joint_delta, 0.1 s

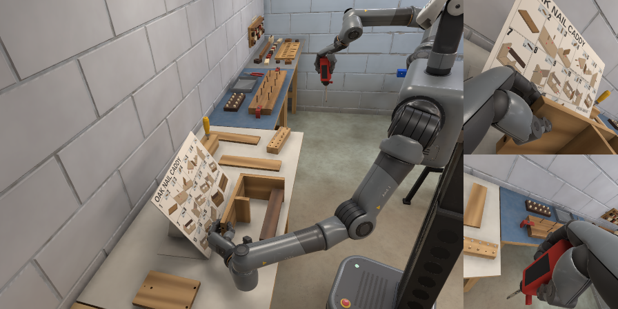R joints 78 116 -65 123 -94 68 -128, 472 -333 372, 0 -1 -100, 94 -34 0, 33, tips 1 23 121, 26 69 124, 6 76 126, -15 75 122. L joints 12 24 45 64 91 -78 -10, 550 461 97, 34 -92 -21, -94 -33 -8, 9, tips 16 -33 123, 25 -59 125, 6 -58 124, -13 -57 122. Torso joints 759. Base. Camera 92 1047 892, 46 -68 -57, -85 -51 -8

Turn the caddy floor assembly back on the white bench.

R501501501501501501499485t516549477i498480493m500477493r501492499 L472483479602468521551491t509452469i498529485m500515492r501509496 B500500500
